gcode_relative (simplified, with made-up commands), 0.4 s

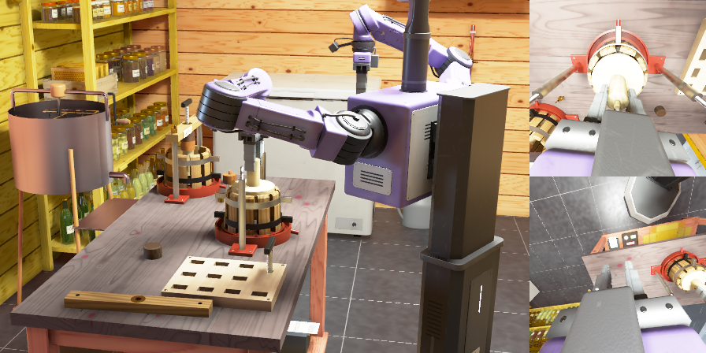R 360 -220 341, 0 0 -100, -53 85 0, 27. L 405 194 198, 1 1 -100, -38 93 0, 35. Base. Camera -875 1520 712, 65 -70 -28, -73 -68 0

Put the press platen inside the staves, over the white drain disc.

T2 G91 G1 X0.5 Y0.1 Z-25.5 A0.0 B0.0 C0.0 S0.0
